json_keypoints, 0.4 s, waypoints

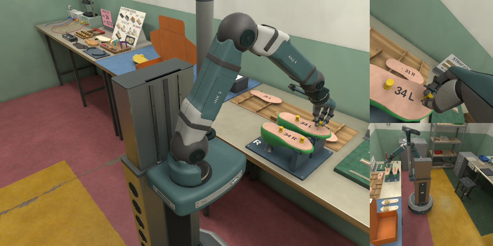R 201 535 148, 0 0 -100, 28 96 0, 4, tips 16 37 124, 24 55 125, 7 57 126. Base. Camera 558 -409 748, -65 52 -55, 64 77 -4
{"arm": {"points": [201.1, 534.9, 267.8, 197.3, 523.1, 147.8, 204.2, 546.4, 147.8], "thumb": [15.8, 36.9, 124.3], "index": [24.0, 55.2, 125.4], "middle": [6.8, 57.2, 125.6]}, "base": [0.0, 0.0, 0.000]}

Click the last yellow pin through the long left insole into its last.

{"arm": {"points": [199.9, 533.6, 255.0, 196.6, 523.9, 135.1, 202.3, 543.1, 135.0], "thumb": [15.7, 43.3, 122.4], "index": [23.4, 52.8, 124.8], "middle": [6.1, 53.0, 123.6]}, "base": [-0.3, 0.0, 0.000]}
